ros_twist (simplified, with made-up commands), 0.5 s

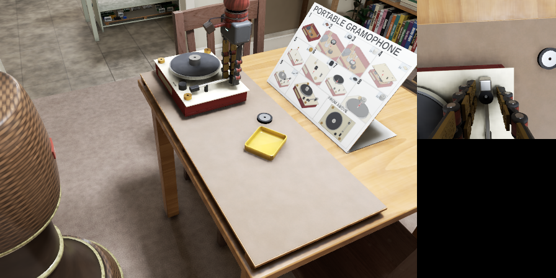R 749 44 119, 0 0 -100, -1 -100 0, 33. Base. Camera 294 -766 658, 32 69 -65, 91 -42 0

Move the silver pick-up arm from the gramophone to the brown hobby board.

twist: {linear: {x: -0.002, y: 0.000, z: 0.000}, angular: {x: 0.00, y: 0.00, z: 0.00}}
gripper: {position: 0.000}
cmd_vel: {linear: {x: 0.000, y: 0.000}, angular: {z: 0.000}}
